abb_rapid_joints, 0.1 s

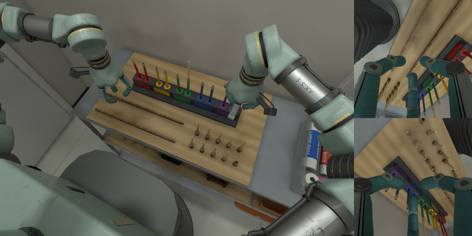R joints 98 36 -87 98 -123 119 86, 511 -179 1038, 0 1 -100, -43 90 0, 30, tips 0 -23 132, 20 11 132, -20 12 132. L joints 107 47 -97 125 -111 107 105, 397 200 1031, 0 0 -100, 46 89 0, 30, tips 0 23 146, 20 -12 147, -20 -12 147. Torso joints 370. Base. Camera 161 -168 1565, 40 24 -89, 45 -89 -4
T_ROB_R: MoveAbsJ [98.0,36.4,-86.7,97.6,-123.1,119.0,85.8], vmax, fine, tool0;
T_ROB_R: g_MoveTo 29.6;
T_ROB_R: Set_thumb [0.0,-23.0,132.2];
T_ROB_R: Set_index [19.7,11.3,132.2];
T_ROB_R: Set_middle [-19.5,11.6,132.3];
T_ROB_L: MoveAbsJ [107.3,47.2,-96.7,124.8,-111.1,106.9,105.3], vmax, fine, tool0;
T_ROB_L: g_MoveTo 30.0;
T_ROB_L: Set_thumb [0.0,22.7,146.4];
T_ROB_L: Set_index [19.9,-11.7,146.7];
T_ROB_L: Set_middle [-19.9,-11.9,146.6];
Set_torso [369.6];
Set_base [0.0,0.0,0.0];

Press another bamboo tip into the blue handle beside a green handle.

T_ROB_R: MoveAbsJ [92.1,46.5,-88.5,105.4,-124.6,112.8,80.3], vmax, fine, tool0;
T_ROB_R: Set_thumb [0.0,-23.2,132.2];
T_ROB_R: Set_index [19.9,11.2,132.2];
T_ROB_R: Set_middle [-19.3,11.1,132.3];
T_ROB_L: MoveAbsJ [107.3,47.2,-96.7,124.8,-111.2,106.9,105.2], vmax, fine, tool0;
T_ROB_L: g_MoveTo 30.1;
T_ROB_L: Set_index [19.8,-11.6,146.8];
T_ROB_L: Set_middle [-19.5,-11.3,146.7];
Set_base [0.1,-0.1,0.0];
